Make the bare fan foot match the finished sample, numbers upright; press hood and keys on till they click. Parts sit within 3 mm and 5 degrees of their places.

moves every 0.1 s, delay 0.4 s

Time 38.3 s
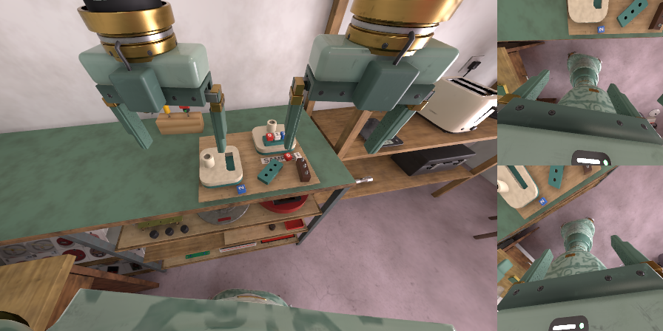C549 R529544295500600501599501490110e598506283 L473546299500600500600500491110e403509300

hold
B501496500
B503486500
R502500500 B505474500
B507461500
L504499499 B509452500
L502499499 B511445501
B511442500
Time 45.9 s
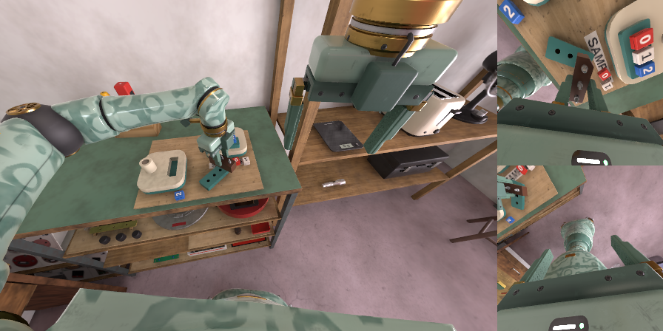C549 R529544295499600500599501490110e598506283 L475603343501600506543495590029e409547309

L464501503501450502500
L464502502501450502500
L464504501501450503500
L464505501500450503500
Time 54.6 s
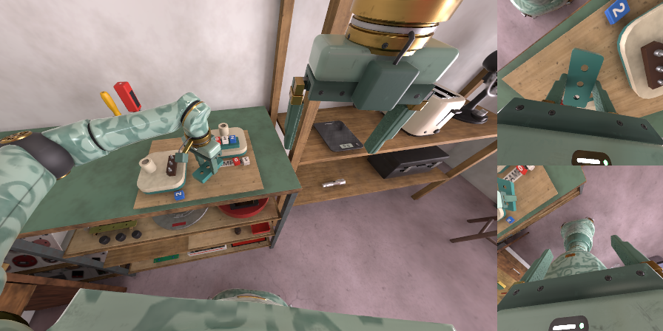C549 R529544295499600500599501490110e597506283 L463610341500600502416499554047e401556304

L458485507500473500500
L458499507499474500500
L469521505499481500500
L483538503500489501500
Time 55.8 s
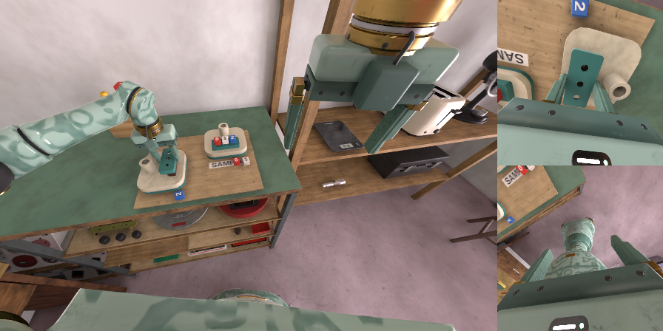C549 R529544295499600500599501490110e598506283 L430609348500600501401500484047e384555292

hold
L501504500499499500500
L502508500
L502509499
L501507499
L500507499
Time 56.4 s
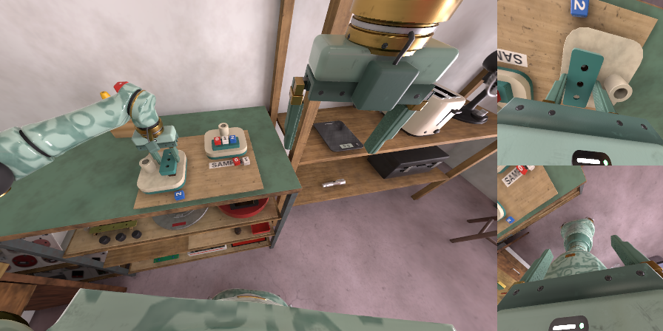C549 R529544295500600500599501490110e598506283 L430610348500600501401500484047e384555292

L500507500
L500507500
L500509499
L500512499
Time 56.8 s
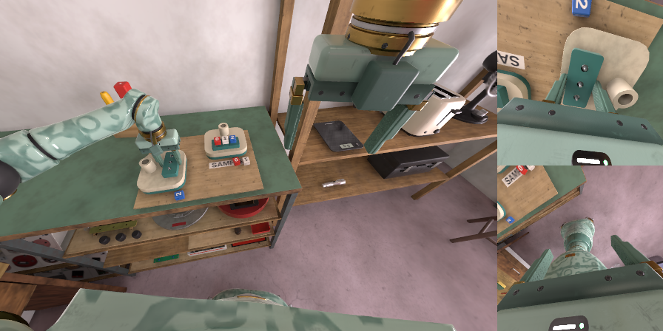C549 R529544295500600500599501490110e598506283 L430614348500600500401500483047e384557292

L500513499
L501513499
hold
hold
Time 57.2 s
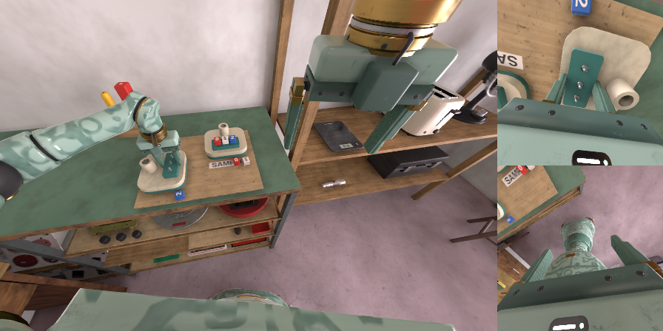C549 R529544295499600501599501490110e597506283 L430614348500600501401500483047e384557292

L501505499
L501499500
L501498500
hold
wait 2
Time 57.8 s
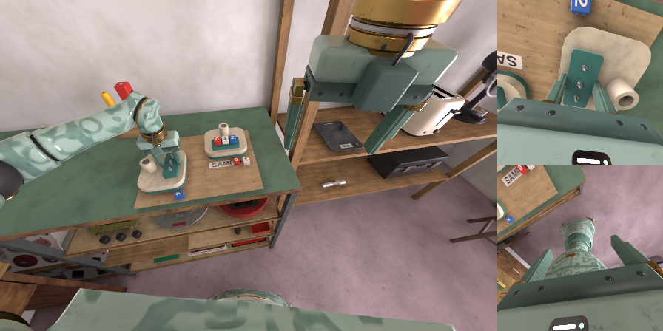C549 R529544295500600501599501490110e598506283 L430614348499600501401500483047e385557292

L501497500499500499517
hold
hold
L500499499
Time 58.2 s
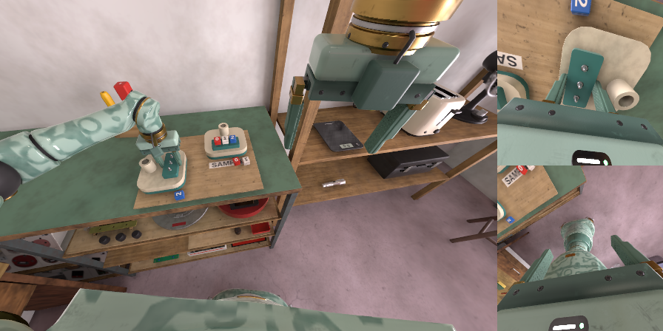C549 R529543295500600500599501490110e598506283 L430614348500600500401500483047e385557292

L500499499500500500500
hold
hold
L502491500500499500500
L506483501500496500500
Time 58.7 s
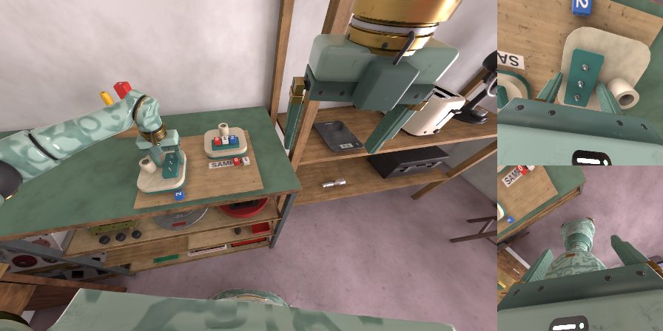C549 R529544295500600500599501490110e598506283 L430614348500600500401500483064e385557292

L517476503500488500500
L528476504500479500500
L540479507500471500500e526502521
L548484508500466500480
L552489509500463500500e538500525
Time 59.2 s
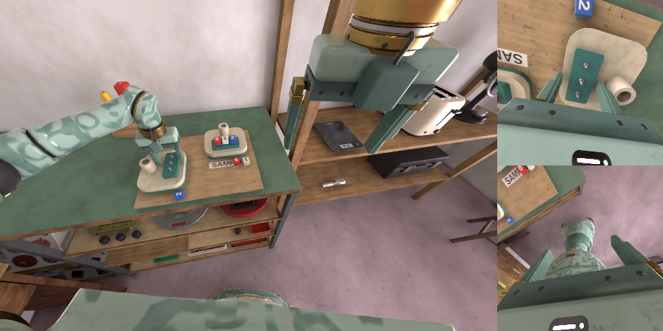C549 R529544295500600500599500490110e598506283 L432610348500600500402500481064e385555293

L553494510500462500500e540494524
L552499509500462501500e542493522
L552503509500462500500e543495519
L552507509501463500500e545499515
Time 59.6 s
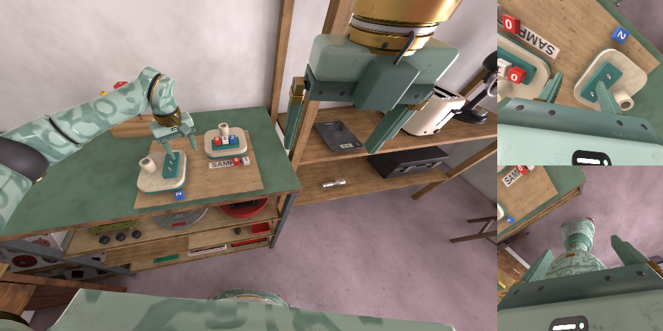C549 R529544295500600500599500490110e598506283 L447601350501600500417501444049e395555301

L551511509501463500500e547501512
L549517508501464500500e548504508
L545523508501468500500e546508503
L533527506501476499500e536512500
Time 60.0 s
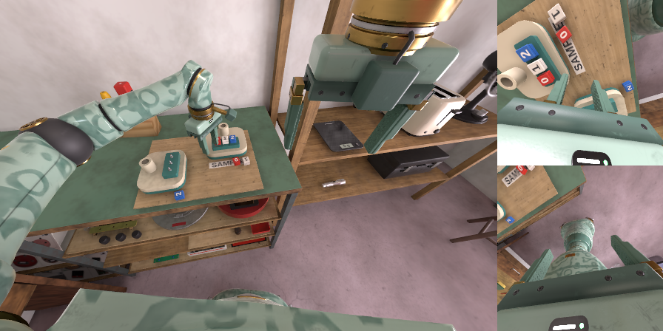C549 R529544295500600500599500490110e597506283 L470600354500600500460500408044e413553310

L520527504501485499500e523512498
L508519502501493499500e510507499
L502510500e503504500
L500503500e499500500
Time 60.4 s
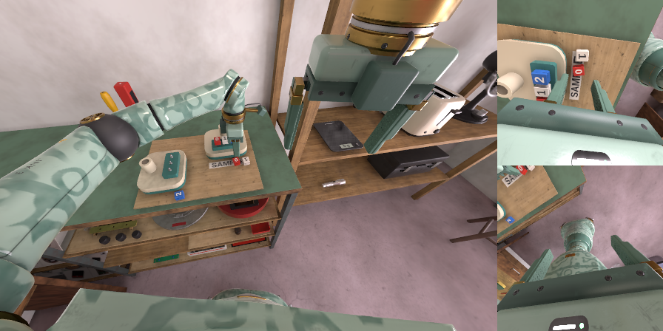C549 R529544295500600500599500490110e597506283 L491608357499600500511500401044e434554313

Le499499500
hold
hold
hold
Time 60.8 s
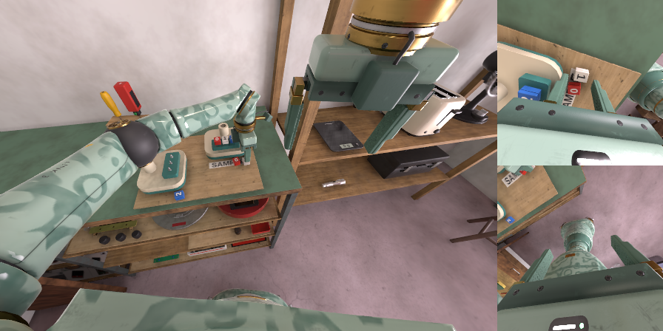C549 R529544295500600500599500490110e598506283 L496616358500600500525500403044e441557312

L500506499500499500494
L501512498499498500500
L501514498
L500513498
L500509499
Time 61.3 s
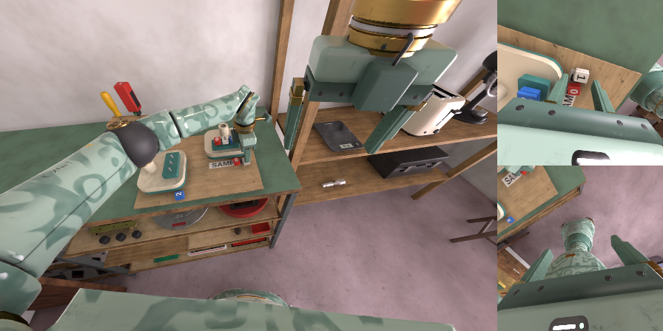C549 R529544295500600500599501490110e598506283 L496616359500600501525501403044e440557312

L500505500501500500462
L500502500
hold
hold
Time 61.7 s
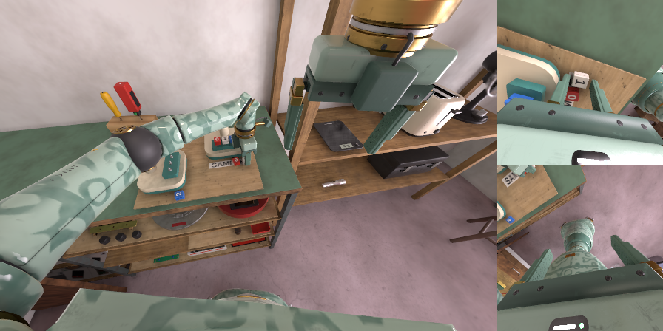C549 R529544295499600500599501490110e597506283 L497622358500600500526500404038e442560311

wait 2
L499496499
L497488499500502500500
L489477498500507500500
L480470496500514500500
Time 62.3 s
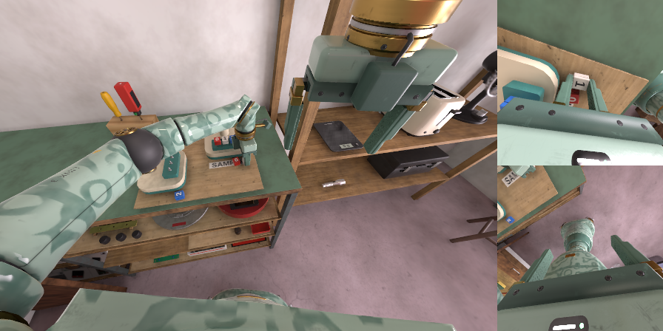C549 R529544295500600500599501490110e598506283 L497623358500600500526500404027e442561311

L469470494499522500500
L459472492499529500500
L452478491499534500500
L450484490499536500500
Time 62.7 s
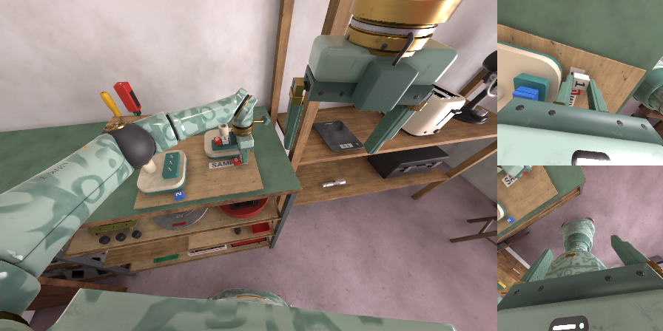C549 R529544295499600500599501490110e597506283 L493616358500600501519501402027e438558312

L448489490499538500500
L448491490500538500500
L448494490500538501500
L447496490500538501500
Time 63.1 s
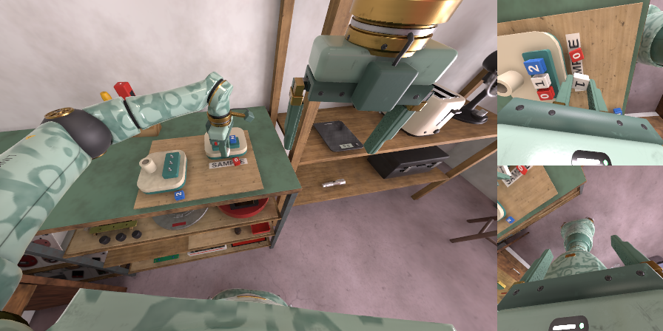C549 R529544295499600500599501490110e598506283 L476606355501600501476501403027e420550312

L447499490499538500500
L449502490500537500500
L457503491500532500500
L467504493500524500500
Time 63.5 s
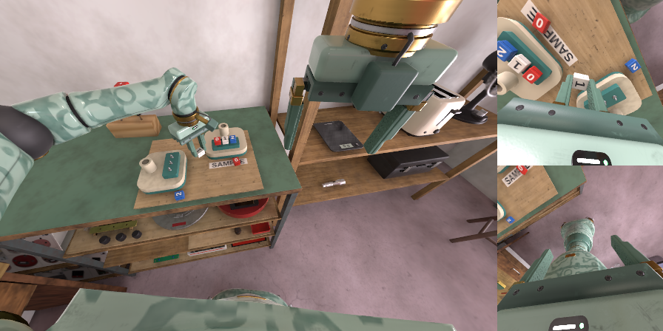C549 R529544295499600500599501490110e598506283 L457603352501600501433501426027e401545305

L480504496500514500500
L491504498500507501500
hold
L500500500
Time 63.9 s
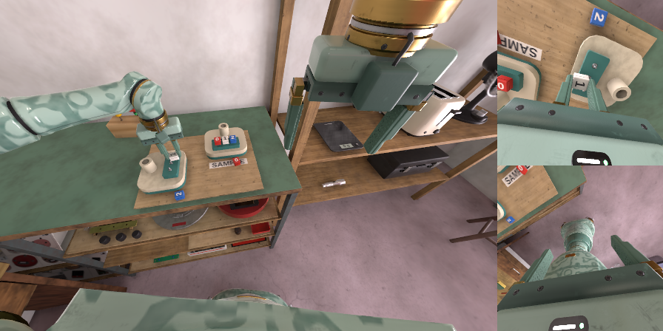C549 R529544295499600500599501490110e598506283 L436604348501600501405501470027e386542296

hold
hold
hold
L500503500
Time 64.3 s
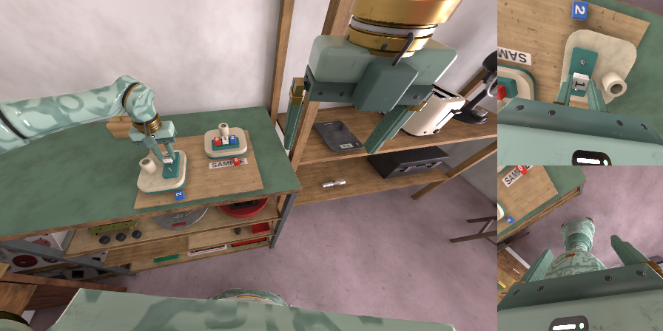C549 R529544295499600500599501490110e598506283 L430605347500600500401500484027e383541293

L501507501
L501508501
L500507500
L499506499
L500507499
L500506500
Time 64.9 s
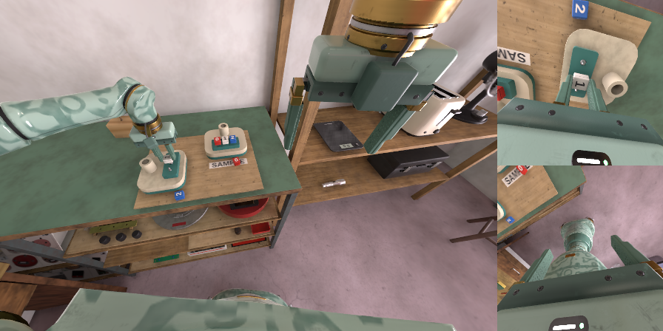C549 R529544295500600500599501490110e598506283 L430607348500600500401500484027e383542293

L500507500
L500507500500500499500
hold
hold
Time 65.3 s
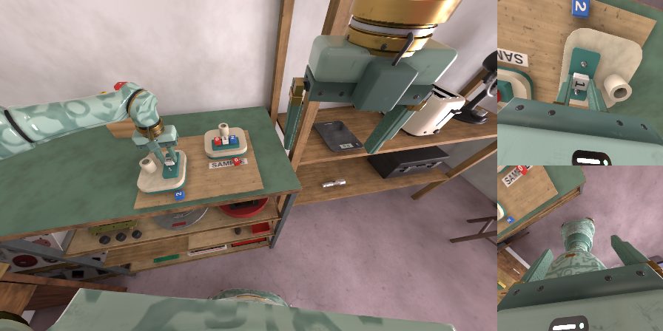C549 R529544295500600501599501490110e598506283 L430609348500600501401500483027e383543294

hold
L500502500
L500497500
L500496500
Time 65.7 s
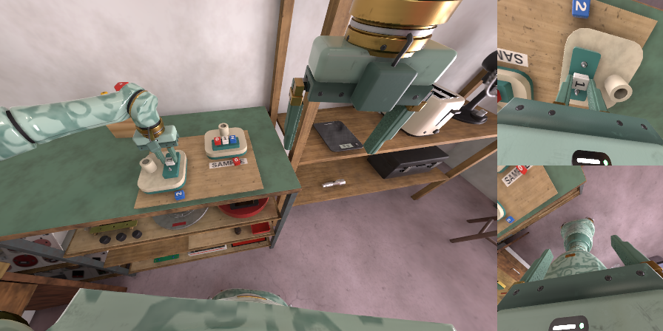C549 R529544295499600501599501490110e597506283 L430610348500600501401500483027e383544294

L500497499
hold
hold
hold
L500497499500500500517
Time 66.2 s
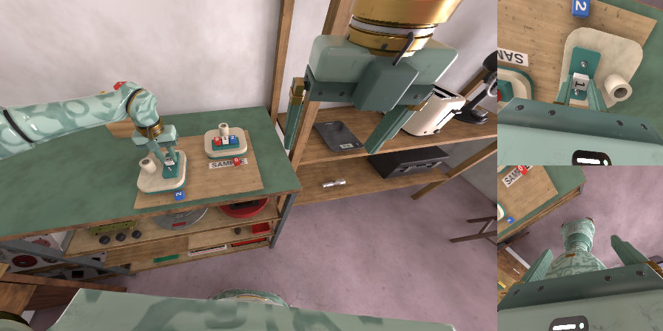C549 R529544295500600500599500490110e598506283 L430609348500600500401500483027e383543293

L500496499
hold
hold
hold
L500500500
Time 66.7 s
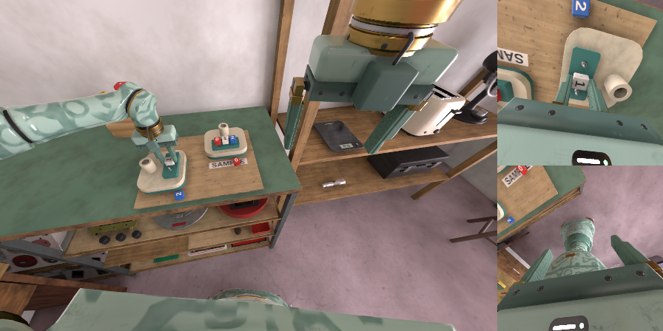C549 R529544295500600500599501490110e598506283 L430609348500600501401500483043e383543293

hold
L502496500500501500500
L505489501500503500500
L513484502500509500500
L525485504500518500500
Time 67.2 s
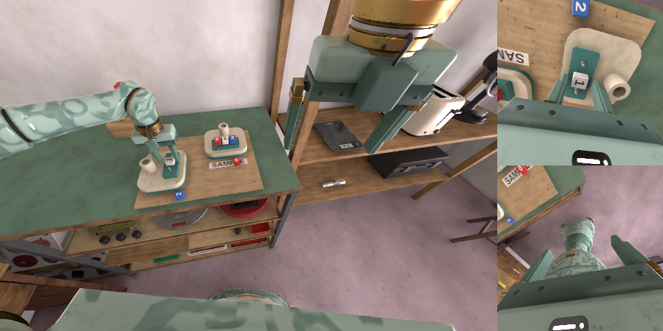C549 R529544295500600500599501490110e598506283 L430608348500600501401501483044e383543293

L536490507500526500500
L544496509500531500500
L547502509500533500490
L548506510500534500500
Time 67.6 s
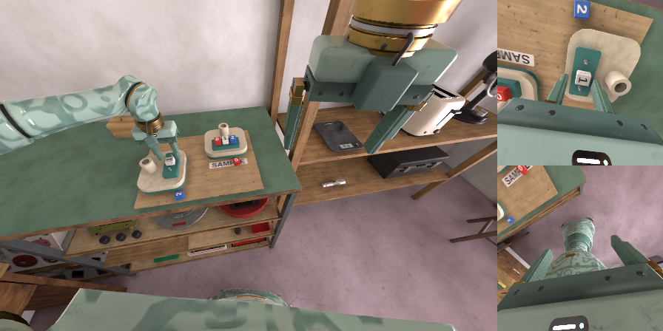C549 R529544295500600500599500490110e598506283 L433605348501600501401501489044e384541295

L548509510501534500500
L547511509501534500500
L546513509500533500500
L546515509500532499500
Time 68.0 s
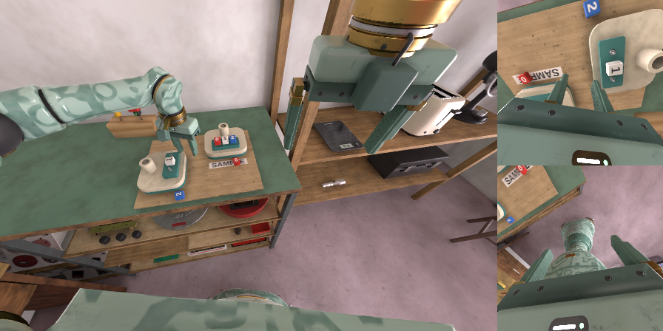C549 R529544295500600500599500490110e598506283 L448602351500600500403500526043e397539304

L541515508501529499500
L533514507501524499500
L522511504501516500500
L511508502501508500500
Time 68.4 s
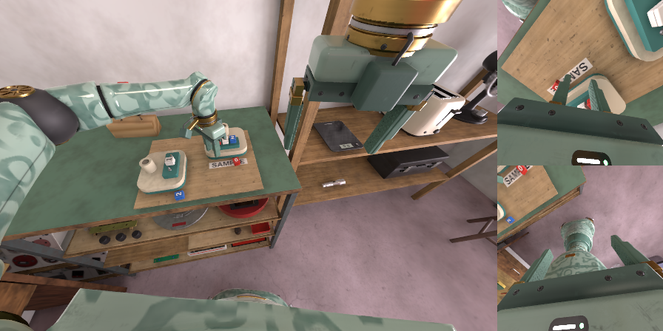C549 R529544295500600500599500490110e598506283 L471607355499600500433500574034e415541311

L504504501
hold
hold
hold
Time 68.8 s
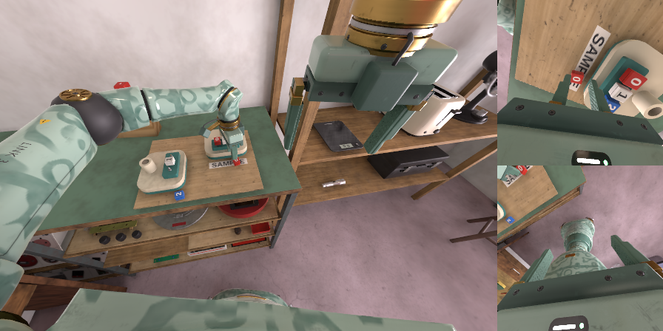C549 R529544295500600500599500490110e597506283 L485613358500600500463500593034e430544314

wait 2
L501503498500499500500
L503507498500497500500
L503510498
L502512499500498500500
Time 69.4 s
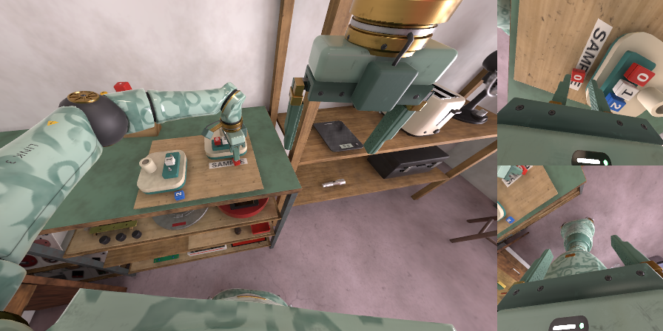C549 R529544295500600500599501490110e598506283 L486614358500600501464499593034e431544314

L501513499
L500512499
L500508499
L500504499500500499466
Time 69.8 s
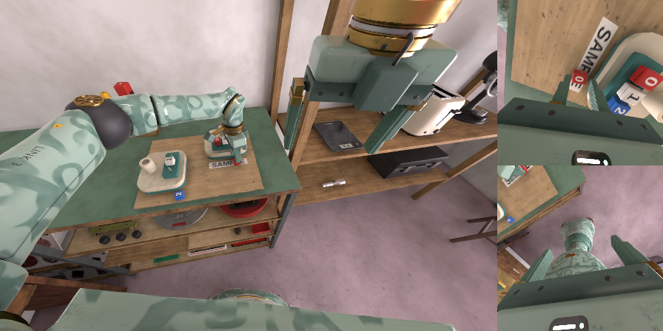C549 R529544295499600500599501490110e597506283 L487618358500600501462499592034e432546314

L500502500
hold
L500501500
hold
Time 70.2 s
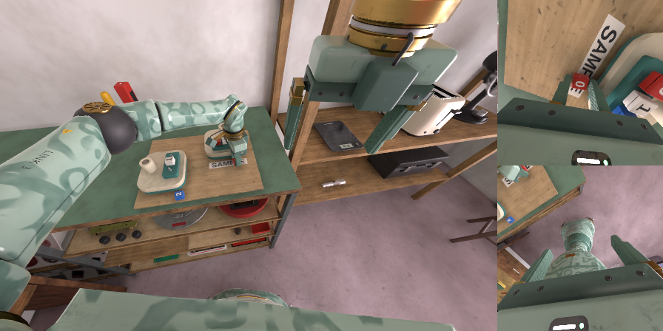C549 R529544295500600500599501490110e598506283 L487622358500600500461500592030e433549314

hold
L496496499500504500500
L491490497500508500500
L481483493500517500500
L471479489500526500500
L462477487500535500500
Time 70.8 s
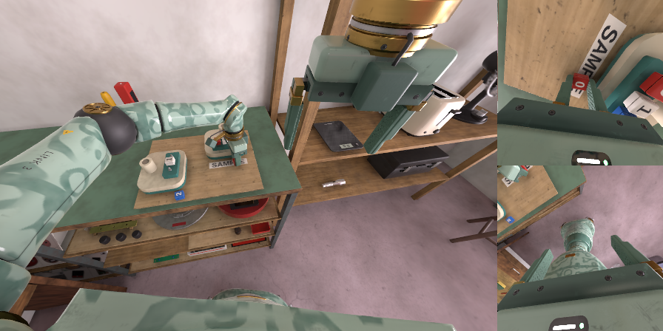C549 R529544295500600500599501490110e598506283 L487622358500600500461500592027e433549314

L456476485499541501500
L453477484499543501500
L453479484499544501500
L452481484499545500500
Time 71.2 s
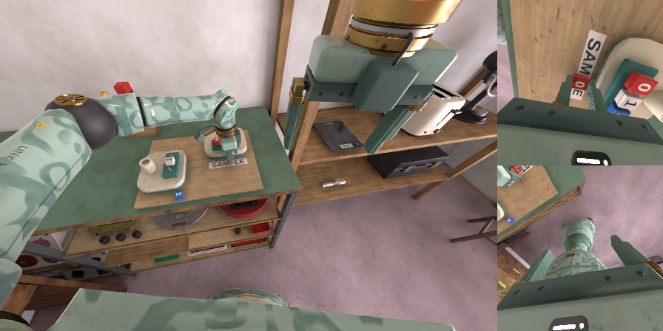C549 R529544295499600500599501490110e597506283 L480616355501600501484499599027e423544313

L451483483499545500500
L450486483499546501500
L451490483499546501500
L459498486499539501500
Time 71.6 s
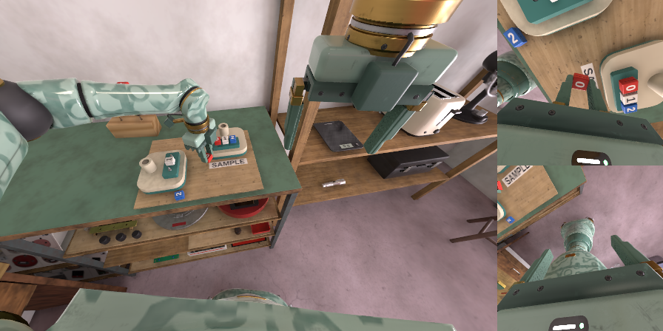C549 R529544295499600500599501490110e598506283 L461607350500600501545499589027e404535307

L470506490500528501500
L483508495500516501500
L494505498
L499502499
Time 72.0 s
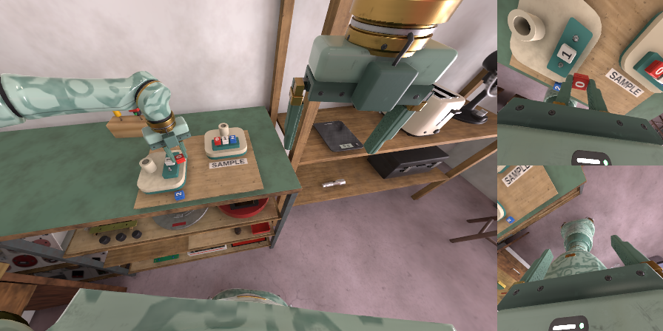C549 R529544295499600500599501490110e598506283 L440601343500600501591499542027e387529296

L500501500500500500500
hold
hold
L500499499
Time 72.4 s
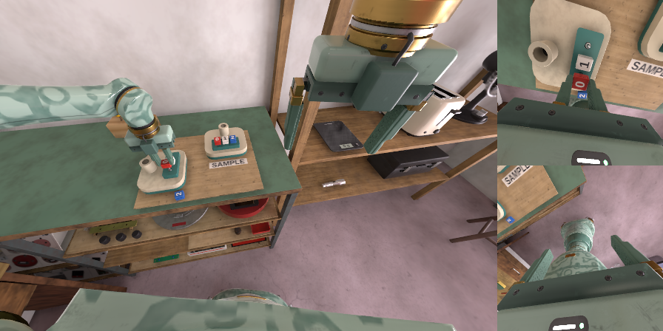C549 R529544295499600500599501490110e598506283 L431604341500600501599500516027e382529291

hold
hold
hold
L501503499
L502507499500500499500
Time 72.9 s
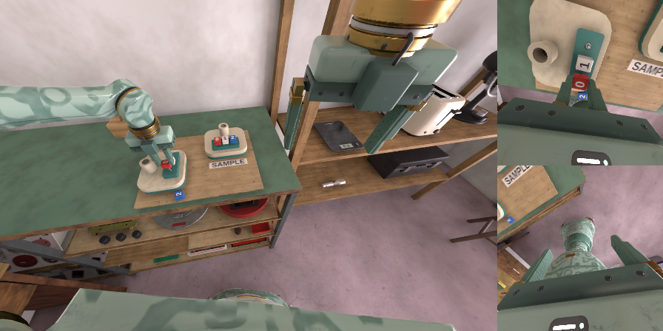C549 R529544295500600500599501490110e598506283 L431604341500600501599500516027e382530292

L501508499
L500508499
L500507499
L500507499
L500506500
